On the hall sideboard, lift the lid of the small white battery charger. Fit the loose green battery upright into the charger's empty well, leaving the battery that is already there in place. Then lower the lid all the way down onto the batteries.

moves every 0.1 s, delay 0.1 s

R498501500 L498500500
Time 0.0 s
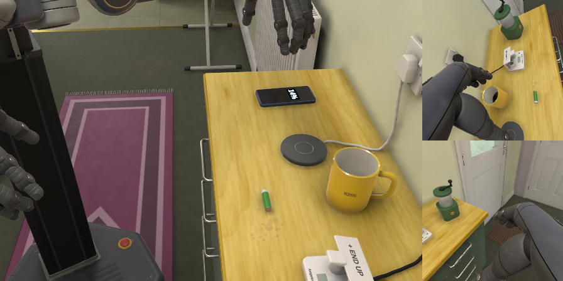C540 R447586342559580510531489406096t515488623i521606624m504606625r487607622l472604602e430575429 L522584418500600500450500587096t515512623i521394624m504394625r487393622l472396602e511585499

Lm500502500
Li498500500m500519499r500511501l500502501
R499501501 L499501501i496500500m500544485r500542494l502524507
Li495500500m501555462r502563467l506554496
Lm502541456r503550448l507561468
Li498500500m502517469r502523457l505538455
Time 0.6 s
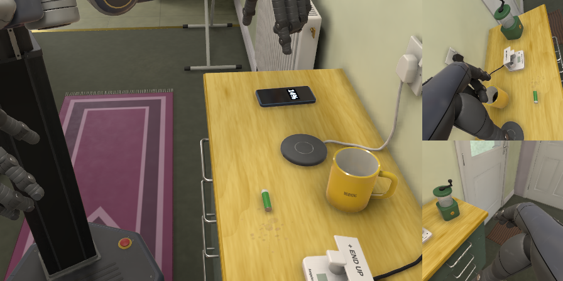C540 R447586342559580510531489406096t515488623i521606624m504606625r487607622l472604602e429575429 L522584418500600500450500587073t515512623i516395624m505453591r489457590l477451597e511585499

Lm501504488l501510466
Lm500501494l500499484
Lt500499500i500501500m500500496r500499495
L499504495498499499500t500491501i500509501l501500497
L500511487496498499500t500487501i500511501
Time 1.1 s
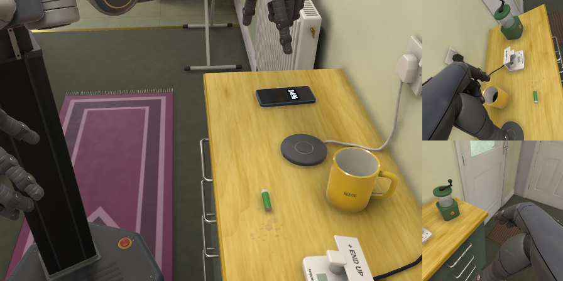C540 R447586342559580510531489406096t515488623i521606624m504606625r487607622l472604602e429575429 L522584417500600499449501586067t515509624i515398625m506456575r490460567l479461561e511586499

L502519478493498498500t500485501i500515501
L503525470491497497500t500487500i500514500
L504529465489496497500t500487500i500513500
L505531462487495497500t500486500i500512500e498530488
L505533460487495496500t500487500i500512500e496532486
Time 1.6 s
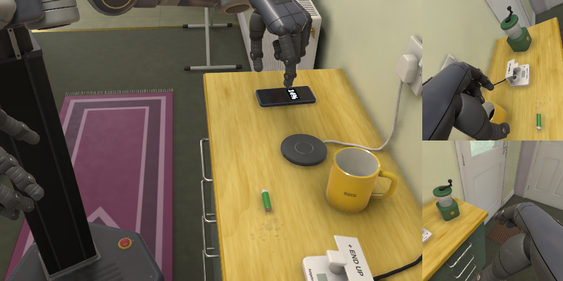C540 R447586342559580510531489406096t515488623i521606624m504606625r487607622l472604602e429575429 L525598400505598482444518581034t515487624i516420625m506456575r490460566l479461560e511600494

L505533459487495496500t500490500i500510500e495535483
L505533459486495496500t500493500i500505500e491538481
L505534459486495496500t500498500i500503500e487539480
L505534459487495496500t500502500i499500500
L505534459487495496500t500495499i500508499m500500498r500500499l500500499
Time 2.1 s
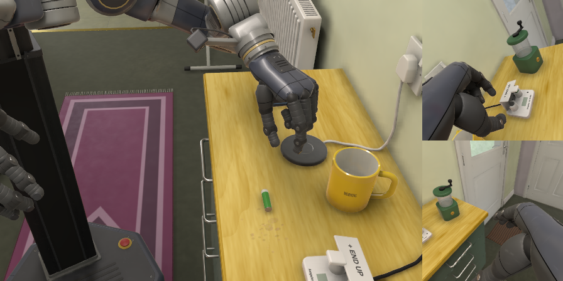C540 R447586342559580510531489406096t515488623i521606624m504606625r487607622l472604602e429575429 L529615376513590459439540569020t515478624i515429625m506456575r490460566l479461560e505621483

L506535459486495496500t500499500i499500500m500500499r500500499
L506535459486495496500t501492499i501506499m500500499l500500499
L507534461487495496500t500501500i500497500m500500501r500500501e472531473
L509532465487494496500r500500501e472527474
L511529472487495496500l500500501
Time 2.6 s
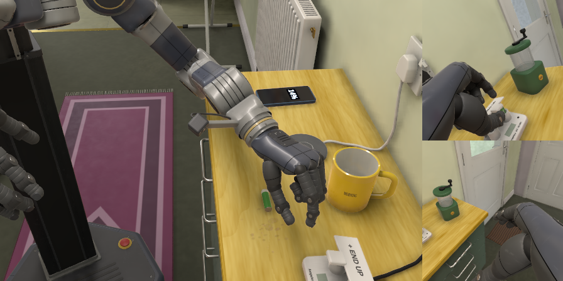C540 R447586342559580510531489406096t515488623i521606624m504606625r487607622l472604602e429576429 L533633354523577440437559551016t515475624i516431625m506457574r490460566l479461559e489641469

L514525480488495496500
L514518489490496497500
L512512497493497498500
L509507501495498498500
L505504501
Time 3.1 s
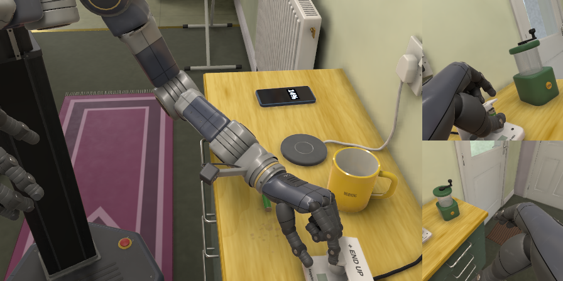C540 R447586342559580510531489406096t515488623i521606624m504606625r487607622l472604602e429576429 L540641347530565430438569537018t515476624i515430625m506457574r490460566l478461560e478647463

L502502501499499500500
hold
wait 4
L498500501
hold
hold
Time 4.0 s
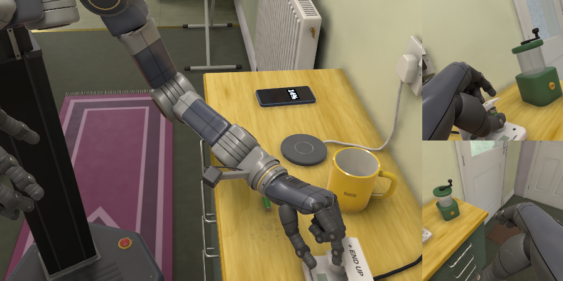C540 R447586342559580510531489406096t515488623i521606624m504606625r487607622l472604602e429576429 L541641348531564430437569536018t515476624i515430625m506457574r490460566l478461560e477648462

L500500500
L504501500
L509502501
L513501501
L515499501
L512493501
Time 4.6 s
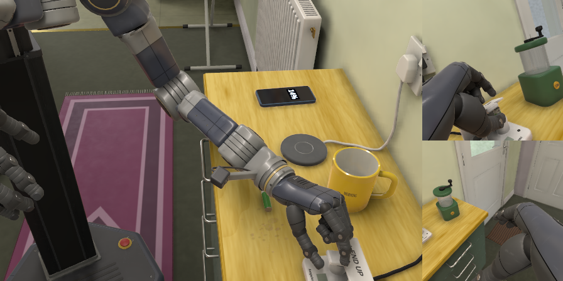C540 R447586342559580510531489406096t515488623i521606624m504606625r487607622l472604602e429576429 L546642348531565430437569536018t515476624i515430625m506457574r490460566l478461560e482646462

L509487501
L508484501
L508483501
L510484501
L512486501e522485503
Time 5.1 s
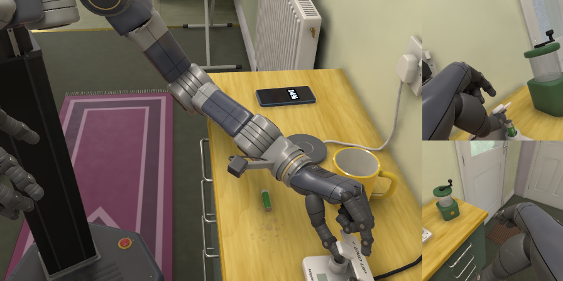C540 R447586342559580510531489406096t515488623i521606624m504606625r487607622l472604602e429576429 L552634348531564430438569536018t515476624i515430625m506457574r490460566l478461560e491641463

L514489502e521484503
L515491502e519485502
L513493501e516487501
L510496501e512490500
L505498501e507494500
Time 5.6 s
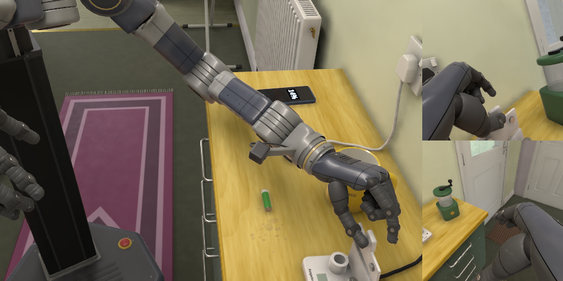C540 R447586342559580510531489406096t515488623i521606624m504606625r487607622l472604602e429576429 L560629349531565430437569536018t515476624i515430625m506457574r490460566l478461560e499634464

Le504496500
hold
L498500500
hold
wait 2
L498501500
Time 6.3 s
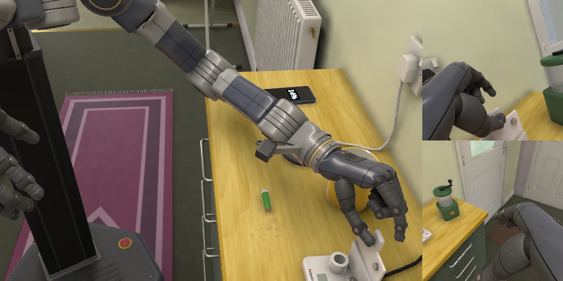C540 R447586342559580510531489406096t515488623i521606624m504606625r487607622l472604602e429575429 L561628349531565430437569536018t515476624i515430625m506457574r490460566l478461560e499634464

hold
L498500500
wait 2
L490499500500498502500
L481497500501496505500
L475498504501494508500
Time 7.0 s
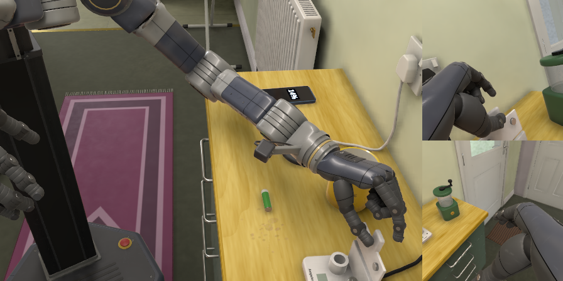C540 R447586342559580510531489406096t515488623i521606624m504606625r487607622l472604602e429575429 L558628348531565431435567535018t515476624i515430625m506457574r490460566l478461560e496636463

L473500510502493510500
L472505519502492512500e486510503
L473509527502491513500e482511507
L476514535502491513500
L479518541503491514500
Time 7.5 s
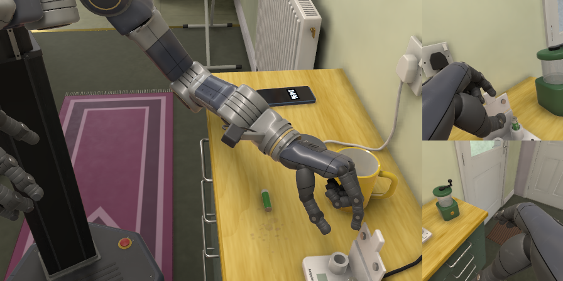C540 R447586342559580510531489406096t515488623i521606624m504606625r487607622l472604602e429575429 L544631358526573437418551526018t515476624i515430625m506457574r490460566l478461560e484644465

L481519544503491514500
R498501500 L481520544503491514500e461513507
L481521545503491514500e457512502
L482521544503491513500e451511493
L483520541502491513500e450508482
